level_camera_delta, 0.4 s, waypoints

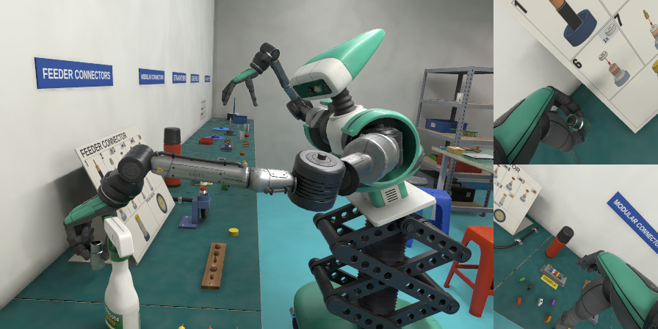R -21 87 1347, 1 100 -1, -100 1 -6, 96, tips 15 -12 123, 21 106 124, 4 106 125, -13 107 122, -28 104 102. L -284 348 625, 1 100 -1, 98 -1 -21, 19, tips 14 -27 124, 24 -61 126, 5 -61 125, -9 -40 62, -20 -39 55. Camera 1075, 1 24 97, 100 -5 0

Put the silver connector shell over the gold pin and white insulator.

R500500500501500501500 L572460535500500500486t503480494i498512495m500509496r499500496l500500497
